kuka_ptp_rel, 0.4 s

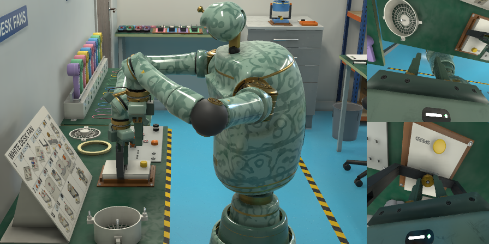R joints 100 18 -100 97 115 -95 87, 481 -37 60, 0 0 -100, -36 93 0, 28. L joints 113 54 -82 115 150 -128 100, 446 240 242, -1 -1 -100, -16 -99 1, 34. Torso joints 247. Base. Camera 577 1683 807, -17 -93 -33, -98 17 1

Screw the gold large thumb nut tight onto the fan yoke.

R: PTP_REL {A1 4.31, A2 -0.87, A3 -5.43, A4 0.15, A5 1.01, A6 6.45, A7 42.28}
R: GRIP(0.0)
